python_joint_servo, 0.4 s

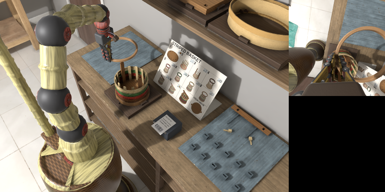R joints -31 -5 27 97 0 60 -68, 451 260 290, 1 1 -100, 99 16 1, 11. Torso joints 205. Base. Camera -149 -652 1223, 44 47 -77, 70 -71 -3
arm.servo_j([-0.549, -0.086, 0.466, 1.691, 0.008, 1.049, -1.184])
arm.gripper.move(0.011)
torso.move(0.205)
base.move(0.000, 0.000, 0.000)

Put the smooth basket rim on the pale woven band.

arm.servo_j([-0.388, -0.268, 0.490, 1.881, -0.001, 1.029, -1.341])
arm.gripper.move(0.000)
